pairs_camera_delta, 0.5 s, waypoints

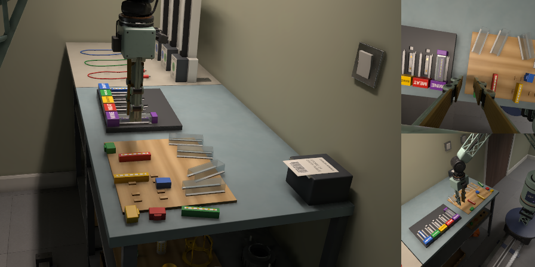R -186 -66 1246, -9 90 42, 29 43 -85, 36. Base. Camera 1438, 9 -91 -41

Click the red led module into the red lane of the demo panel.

position x=+15 y=+70 z=-74 rotation rx=-0.3 ry=-0.6 rz=+0.0
